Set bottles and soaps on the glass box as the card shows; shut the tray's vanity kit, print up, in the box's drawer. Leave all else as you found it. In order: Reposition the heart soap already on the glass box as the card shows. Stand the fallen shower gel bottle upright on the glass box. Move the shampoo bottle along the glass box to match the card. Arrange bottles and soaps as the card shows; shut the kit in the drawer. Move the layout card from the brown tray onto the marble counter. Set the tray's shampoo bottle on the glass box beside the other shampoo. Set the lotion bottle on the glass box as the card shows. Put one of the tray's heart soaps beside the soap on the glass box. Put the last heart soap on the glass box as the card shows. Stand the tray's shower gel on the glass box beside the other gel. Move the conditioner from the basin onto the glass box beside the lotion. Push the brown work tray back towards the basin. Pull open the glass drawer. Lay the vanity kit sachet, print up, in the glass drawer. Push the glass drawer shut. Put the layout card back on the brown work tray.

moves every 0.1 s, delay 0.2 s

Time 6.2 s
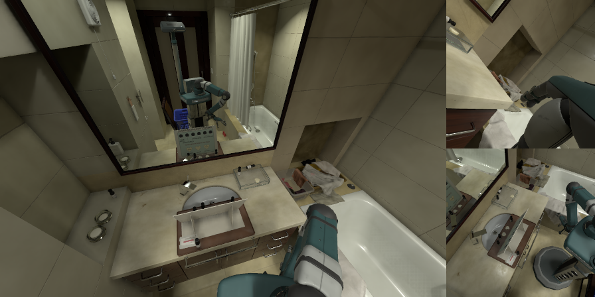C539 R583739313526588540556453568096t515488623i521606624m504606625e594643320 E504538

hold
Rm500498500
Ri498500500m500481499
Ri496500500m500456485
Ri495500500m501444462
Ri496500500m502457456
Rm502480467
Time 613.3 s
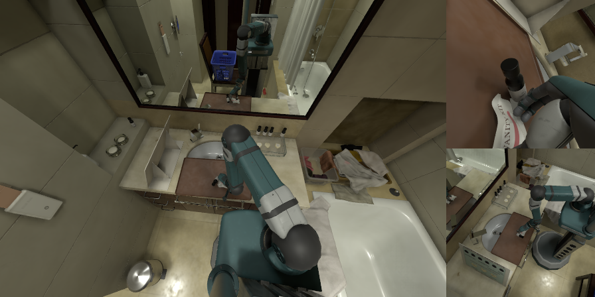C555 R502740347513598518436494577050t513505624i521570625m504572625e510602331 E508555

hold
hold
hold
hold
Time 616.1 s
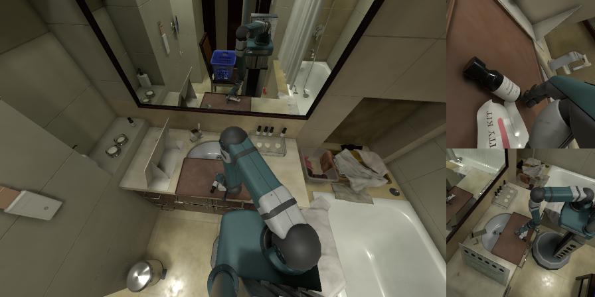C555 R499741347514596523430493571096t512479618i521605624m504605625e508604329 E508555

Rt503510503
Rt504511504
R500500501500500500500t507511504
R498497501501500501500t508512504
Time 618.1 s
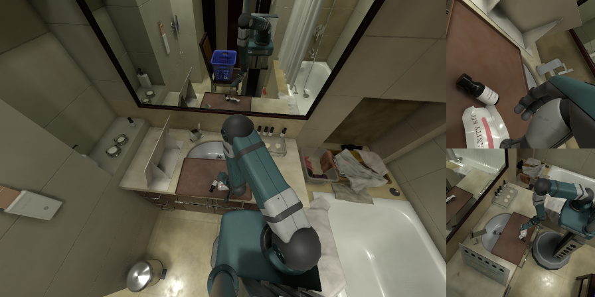C555 R502723341513596524431492572039t515520624i521575625m504574625e510587326 E508555

Rm500501501
hold
hold
hold
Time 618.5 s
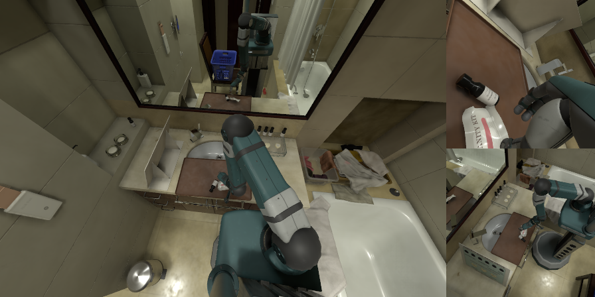C555 R502723341513596523431492572040t515519624i521574625m504575626e510587326 E508555

hold
R497508499503497500500t500505500i500495500m500494500
R492516498506494499500
R489522498507492498500t500505500i500495500m500494500
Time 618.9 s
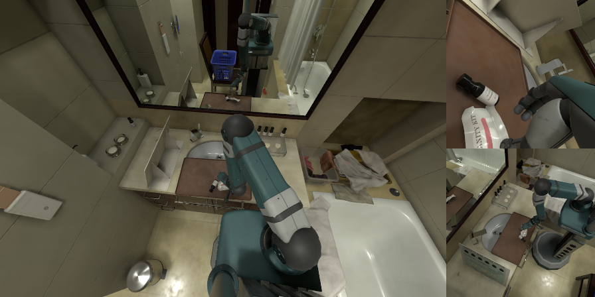C555 R501724341513596525430491571038t515520624i521574625m504574626e509589326 E508555

R489524498508492498500t500504500i500495500m500495499
R492522497506494499500t500504500i500496500
R495517498504496500500t499500500i500499500m500499500
R497514499t500507498i500495498m500497499
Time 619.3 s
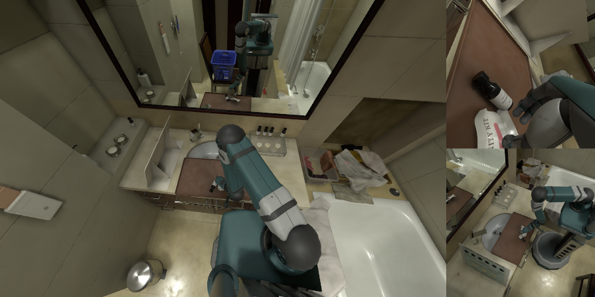C555 R498733341512593536422486562026t515526624i521567625m504566625e505602327 E508555

R499512499t500500499i500499500m500501500
R500507499t501507498i500495499m500498499
Rt501512497i499492498m500497499
R500501500t502517496i499489497m500495499
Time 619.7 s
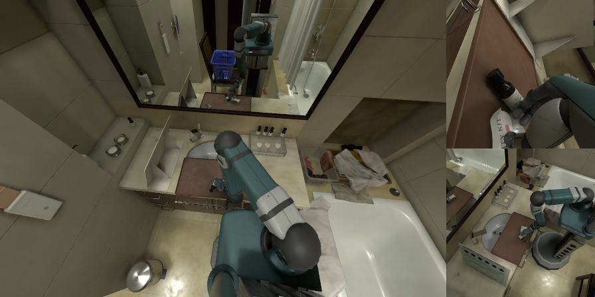C555 R497738341511592538422485560020t515529623i521564625m504565624e504607327 E508555

Rt501511497i499494498m500497499
Rt500503500i500498500m500498500
Rt498486504i501510503m500505502
R500502500i501510503
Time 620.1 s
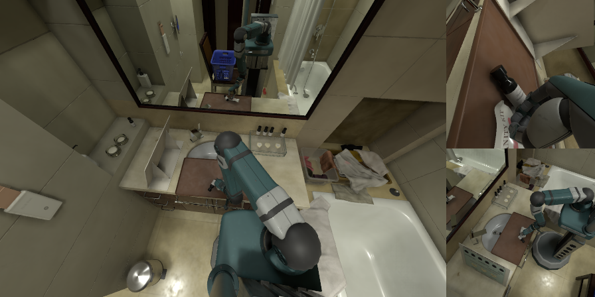C555 R497738341511592538422485560001t517542620i520555622m504560623e504608327 E508555

R500508500t499488503
R500499500
Rt501496501
Rm500501500
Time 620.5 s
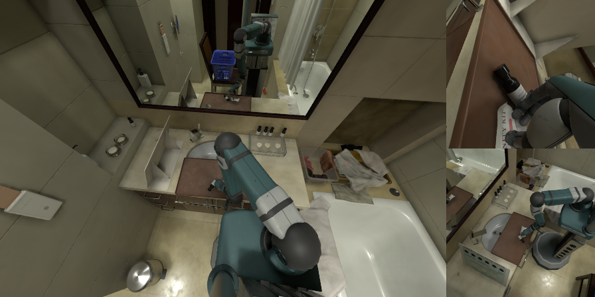C555 R497739341511592538422485560020t515530624i521565625m504565625e504608328 E508555

Rt500499500
hold
hold
hold
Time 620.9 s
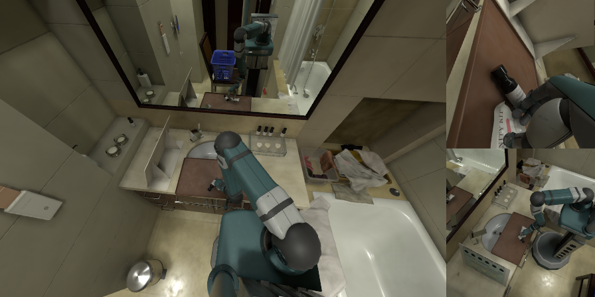C555 R497738341511592538422485560022t515528624i521565625m504565625e504608327 E508555

hold
hold
hold
hold
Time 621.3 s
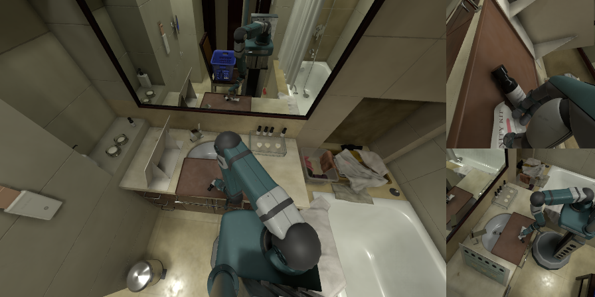C555 R497738341511592538422485560022t515528624i521565625m504565625e504608327 E508555

hold
hold
hold
hold
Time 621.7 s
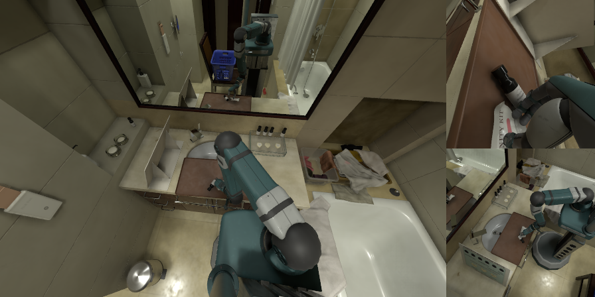C555 R497738341511592538422485560022t515528624i521565625m504565625e504608327 E508555

hold
hold
hold
hold
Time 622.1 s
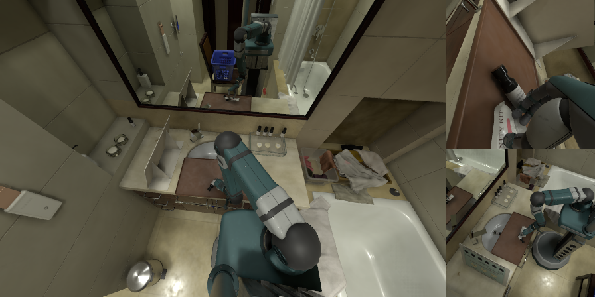C555 R497738341511592538422485560022t515528624i521565625m504565625e504608327 E508555

hold
hold
hold
hold
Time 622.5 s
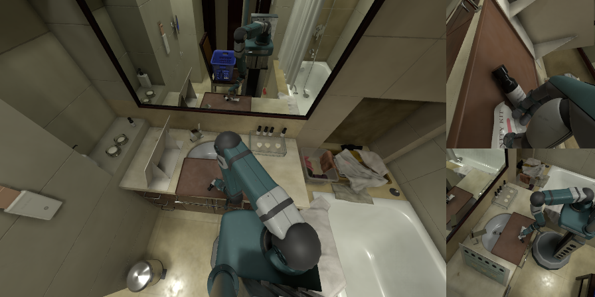C555 R497738341511592538422485560022t515528624i521565625m504565625e504608327 E508555

hold
hold
hold
hold
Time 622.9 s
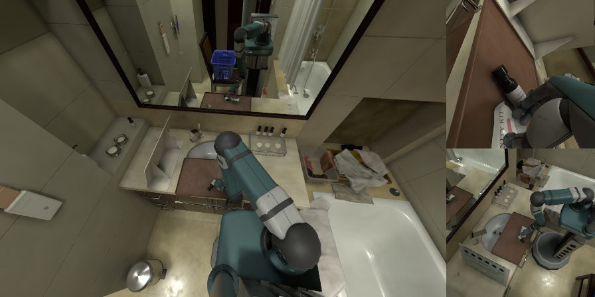C555 R497738341511592538422485560022t515528624i521565625m504565625e504608327 E508555

hold
hold
hold
hold
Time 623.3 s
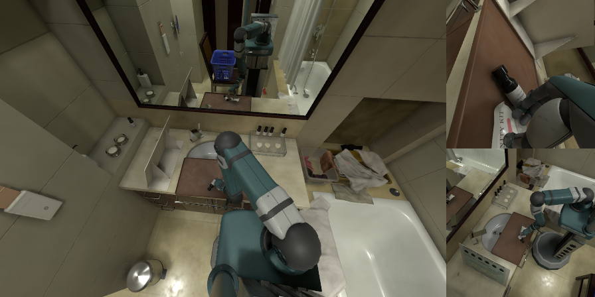C555 R497738341511592538422485560022t515528624i521565625m504565625e504608327 E508555

hold
hold
hold
hold
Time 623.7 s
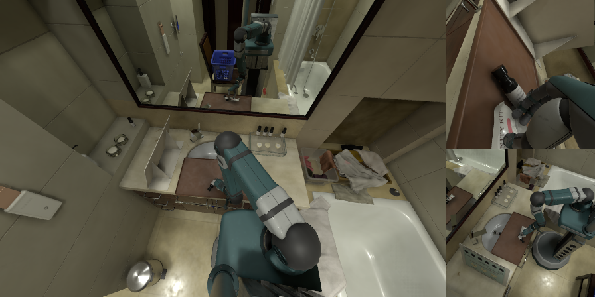C555 R497738341511592538422485560022t515528624i521565625m504565625e504608327 E508555

hold
hold
hold
hold
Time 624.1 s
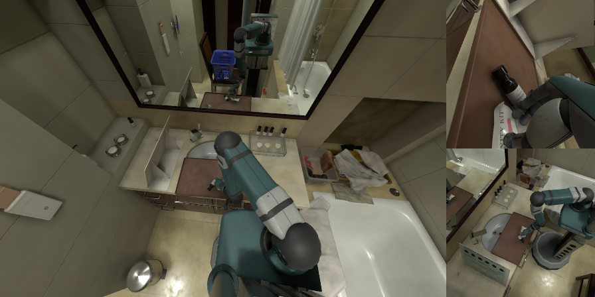C555 R497738341511592538422485560022t515528624i521565625m504565625e504608327 E508555

hold
hold
hold
hold
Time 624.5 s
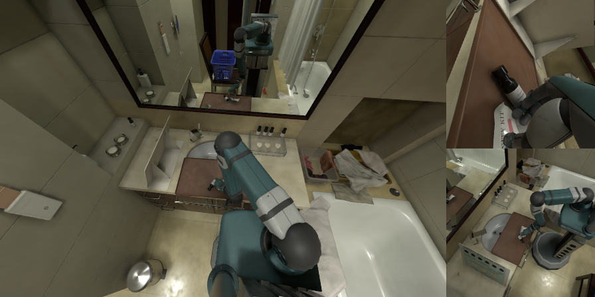C555 R497738341511592538422485560022t515528624i521565625m504565625e504608327 E508555

hold
hold
hold
hold
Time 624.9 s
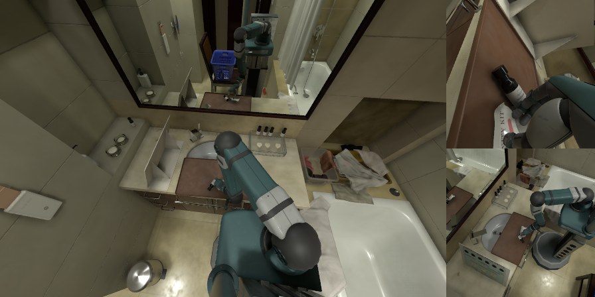C555 R497738341511592538422485560022t515528624i521565625m504565625e504608327 E508555

hold
hold
hold
hold
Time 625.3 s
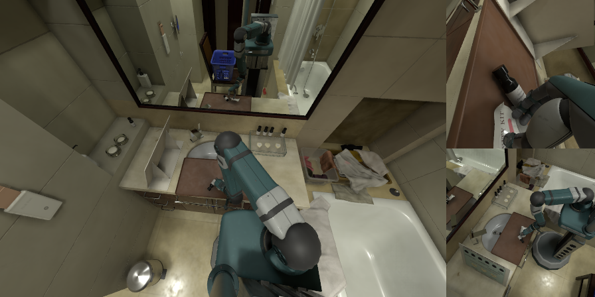C555 R497738341511592538422485560022t515528624i521565625m504566625e504608327 E508555

hold
hold
hold
hold
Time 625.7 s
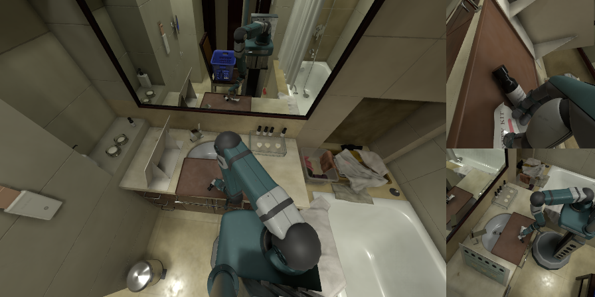C555 R497738341511592538422485560022t515528624i521565625m504566625e504608327 E508555

hold
hold
hold
hold
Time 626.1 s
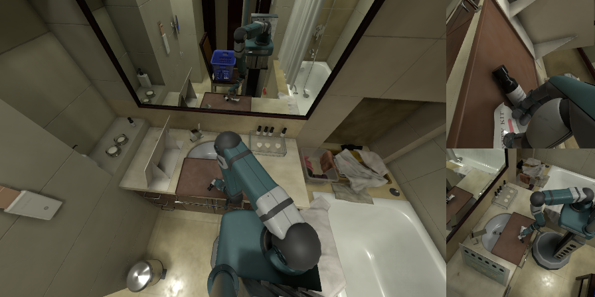C555 R497738341511592538422485560022t515528624i521565625m504566625e504608327 E508555

hold
hold
hold
hold
hold
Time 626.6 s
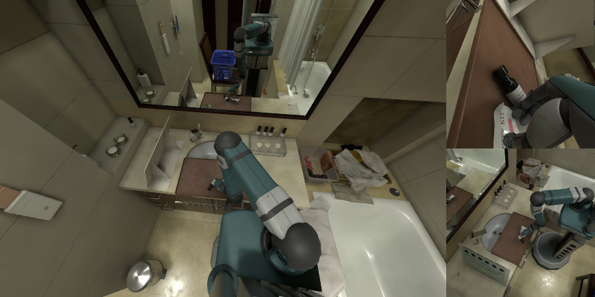C555 R497738341511592538422485560022t515528624i521565625m504566625e504608327 E508555

hold
hold
hold
hold
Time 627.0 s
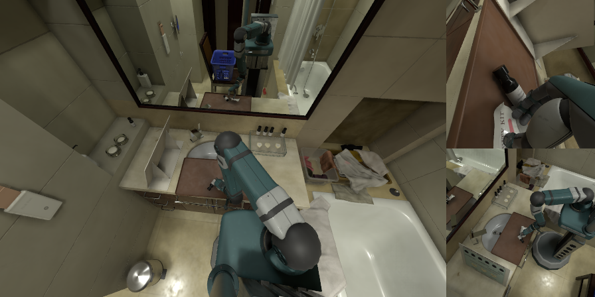C555 R497738341511592538422485560022t515528624i521565625m504566625e504608327 E508555

hold
hold
hold
R500502500
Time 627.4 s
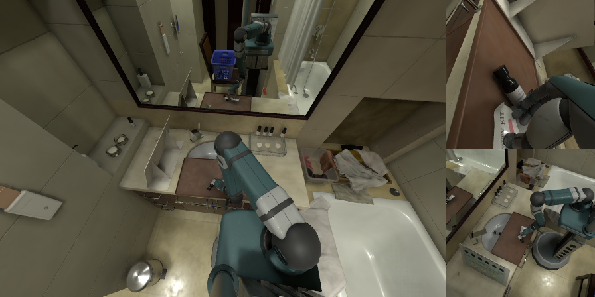C555 R497738341511592538422485560022t515528624i521565625m504566625e504608327 E508555

R500506500
R500509500
R500509500
R500509501t502498501
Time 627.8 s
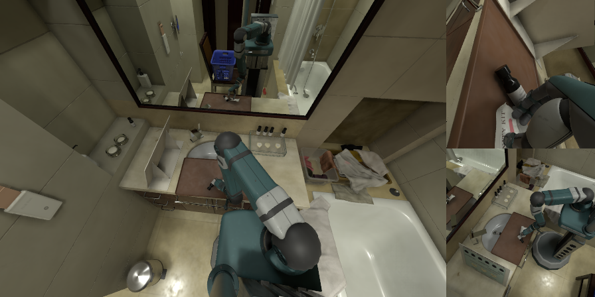C555 R497739341511592538422485560021t514529624i521565625m504565625e503609328 E508555

R499509502t503497502
Rt504495503
Rm500501501
Rt504493503
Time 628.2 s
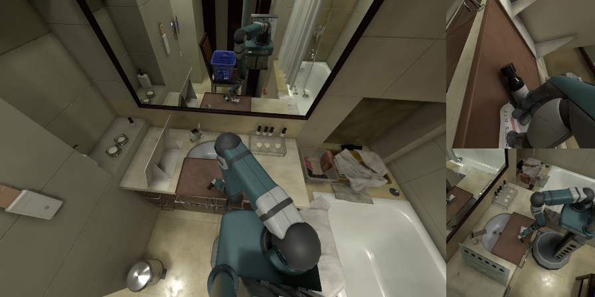C555 R497740341512592537422485560018t513532623i521566625m504565625e504609329 E508555

Rt505492503
Rt505491502
Rt505487502i500502500m500503500
R497511503499500500500t505486502
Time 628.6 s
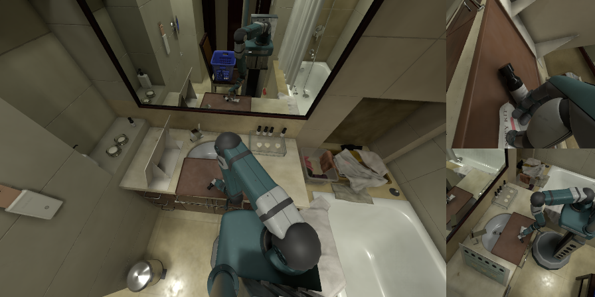C555 R497740341512592537422486560018t514532624i521566625m504566626e504609329 E508555

R496511504498500500500t505483502i500504500m500505500
R496512504498500500500t506482502m500505500
R496512504498500500500t506479502i500505500m500507500
R496512503498500500500t506479502m500507500
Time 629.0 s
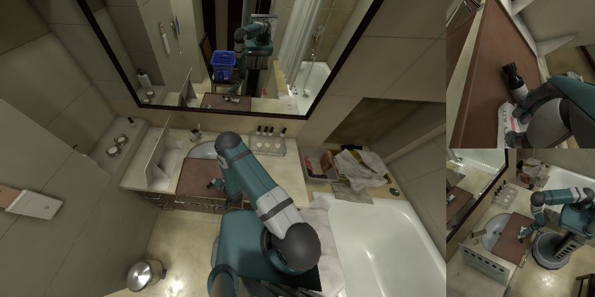C555 R497740342513593535422487561024t514529623i521568625m504569625e504608329 E508555

R496513502498500500500t506476502i500506500m500508500
R496513502t506475502i500506500m501507500
R496513502499500500500t506472501i500508500m501509500
R496513502499500500500t506471501i500508500m501509501
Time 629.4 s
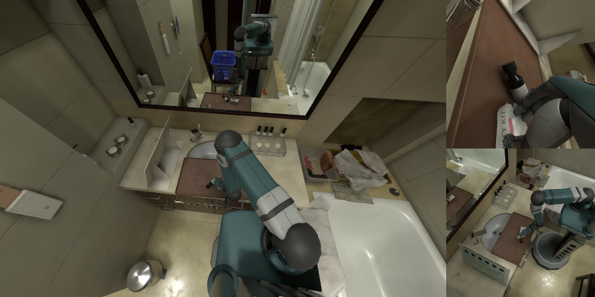C555 R496740343514594532422490562032t515525623i521572625m504574625e504606328 E508555

R496514501499500501500t506471500i499508500m500509501
Rt506471500i499508500m500509501
Rt506471500m500509502
R498513499t503485502i500502501m500505502
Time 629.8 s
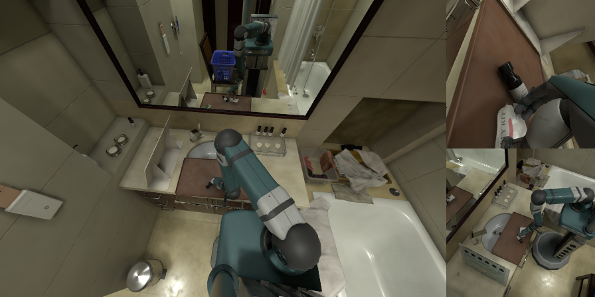C555 R495740343515594530422492562039t515521623i521575625m504575624e504605328 E508555

Rt502502501i500495500m500499501
Rt502514498i500488498m500495499
Rt503518497i500485497m500494499
Rt502513498i500488498
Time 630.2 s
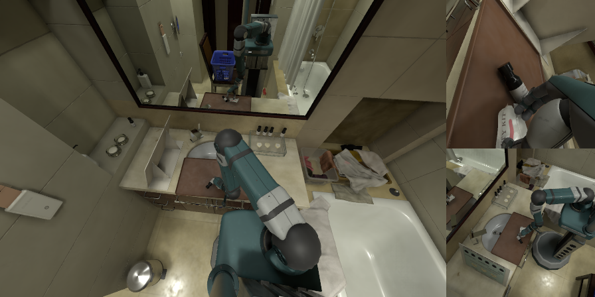C555 R495740343515594530422492562035t514523623i521573625m504573624e504605328 E508555

Rt502508500i500492499m500499501
Rt502505500i500495499
Rt502503501i500497500
Rt502502501
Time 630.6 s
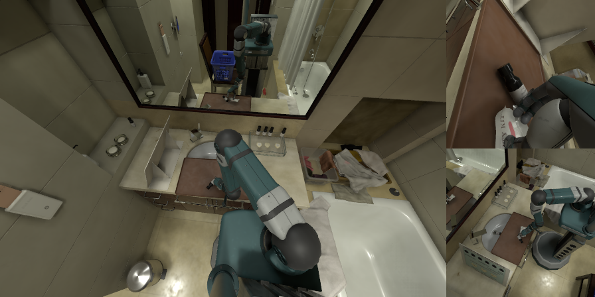C555 R495740343514594530422492562028t513525623i521568624m504567623e503605328 E508555

Rt502500501i500498500m500502501
Rt502501501
R496512503t502500501i501500500m500503501
Rt502499501i500502500
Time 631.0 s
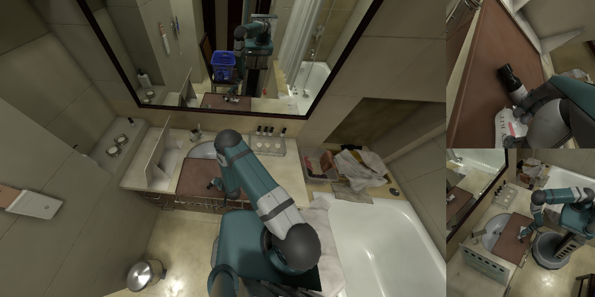C555 R495740343514594530422492562028t513524623i521568625m504567624e503605328 E508555

R495512504t502488502i500514501m500514502
R495512504500500501500t502486502i500515501m500515502
R495512504t502484501i500517500m501517501
Rt502482502i500515500m501515501
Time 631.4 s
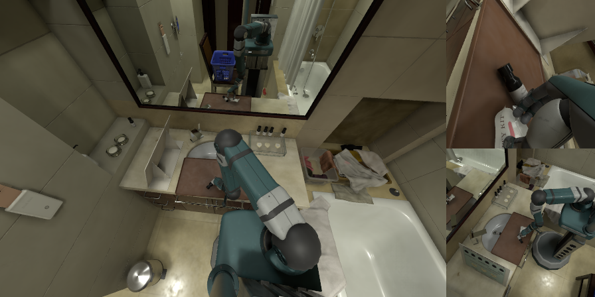C555 R495740343514594530422492562034t514523623i521572625m504572624e503605328 E508555

Rt503480501i500515499m501515500
Rt503478501i500515500m501515501
Rt503476501i500513499m500515501
Rt504474501i500513500
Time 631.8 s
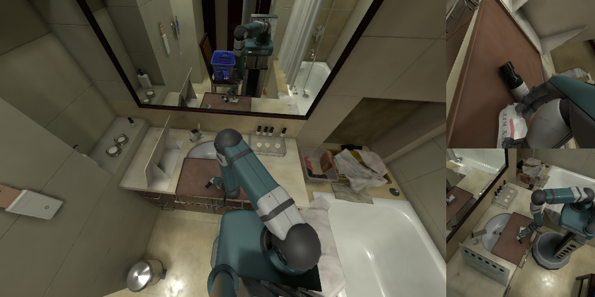C555 R495740343515595529423493563043t514521623i521581625m504579624e503604328 E508555

Rt505473500m500515501
Rt505471500m500516502
Rt506470499
Rt507469499m500517502
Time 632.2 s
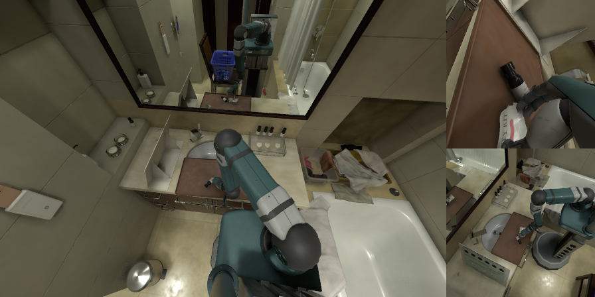C555 R495740344514595530422492562049t513519623i521585625m504581624e503604328 E508555

Rt507467498i500508499
Rt504481500i500504499m501505499
Rt502501500i499495500m501494499
Rt502516497i499486499m501488498
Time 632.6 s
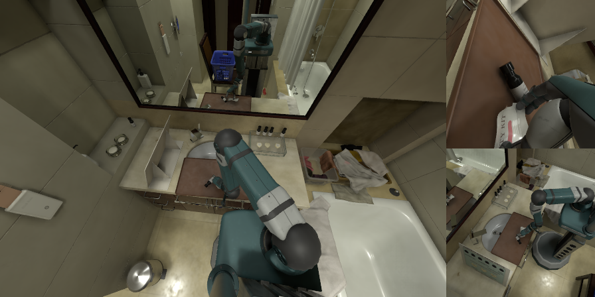C555 R494739344514594530422492562056t514516624i521584625m503591626e504604328 E508555

Rt503526494i499480497m501485498
Rt503522495i499483497m501488498
Rt503513499i500490499m501492500
Rt502501501i500495500
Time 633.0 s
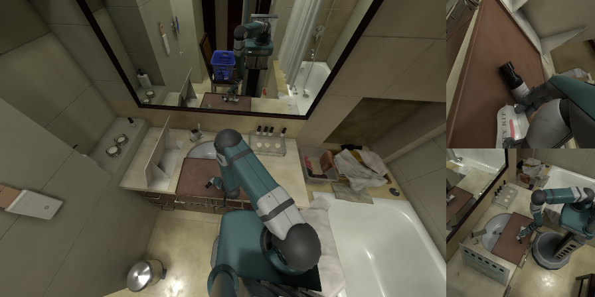C555 R494740344514594530423491563023t515534620i521570623m503576623e503605328 E508555

R500509499t501493502i501501501m501501501
R500509500t500488503i501504501m501501501
R499509500t500471504i501519502m501513501
R499509501t500481504i501509502m501505501
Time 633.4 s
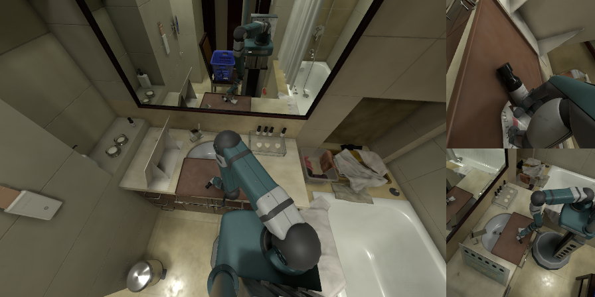C555 R493740344512594531423489563018t515536620i520567623m503573624e503606327 E508555

R499509501t501465504i501522502m501514501
R500509501497500498500t502459503i501528500m502517500
Rt503454501i501531499m502519500
Rt503447497i501525497m502514499
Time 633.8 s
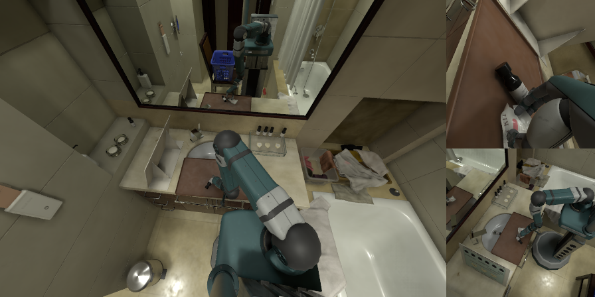C555 R493740345512594531422490562034t514531621i521577625m504584625e503605327 E508555

Rt505447495i500519496
Rt505445492m501503499
Rt506444489i500513496m500499500
Rt502472498i500502500m499499501
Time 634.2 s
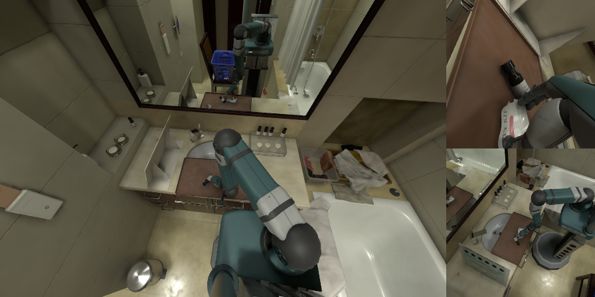C555 R492739346513595529422492562064t514521626i521600625m505601625e503603327 E508555

Rt502494499i500492502m499495501
Rt502510497i500483502m499491501
Rt503517495i500475500m500486499
R499512498501500501500t503508498i499484499
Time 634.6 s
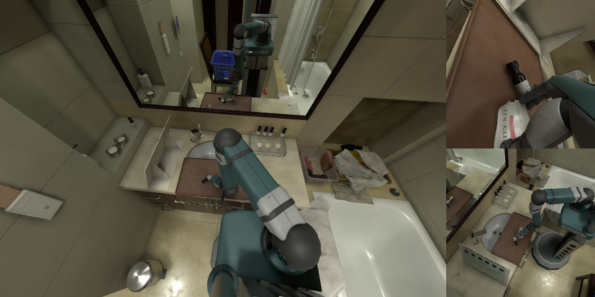C555 R493740345514595528422493563059t513522624i521597626m504597625e503603327 E508555

Rt503502500i500491499
Rt503496501i500497499m500498500
Rt504493503i501501500
Rt504493502i501501500m500500501
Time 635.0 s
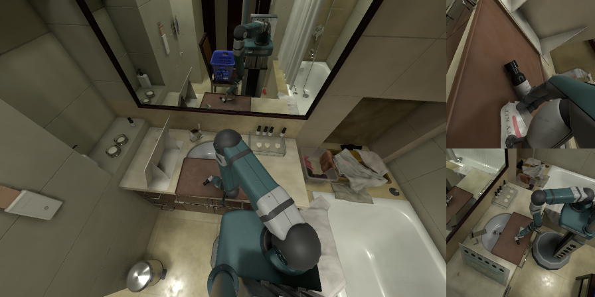C555 R493740344514595529423492563042t511526622i520582626m504585624e503604328 E508555

hold
Rt504494502
R498510500m500499500
hold
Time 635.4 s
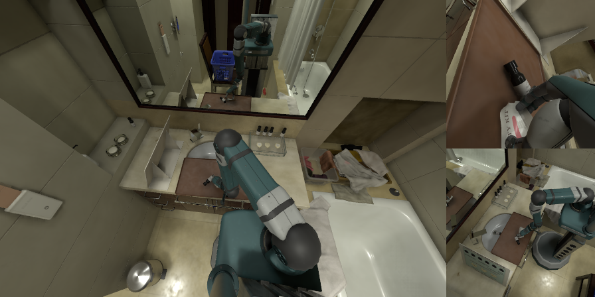C555 R493740345514595529422493563043t512525622i521582625m504585625e503604327 E508555

hold
Ri500501500
hold
hold
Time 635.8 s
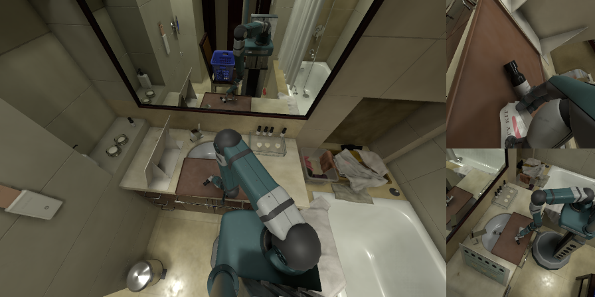C555 R493740345514595529422493563043t512525622i521581625m504585625e503604327 E508555

hold
hold
hold
hold
